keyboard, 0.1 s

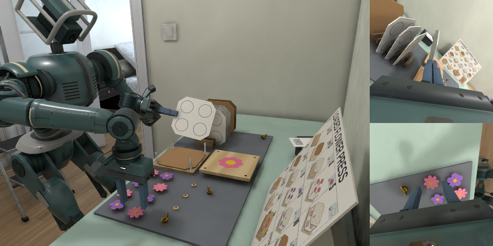R -145 417 603, 1 100 1, -91 0 42, 52. L -49 322 1022, 93 16 -34, -21 -53 -82, 1. Base. Camera 1232, -1 33 94, 100 4 0

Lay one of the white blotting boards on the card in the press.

L> a3 s4 k3 q1 j2 x1
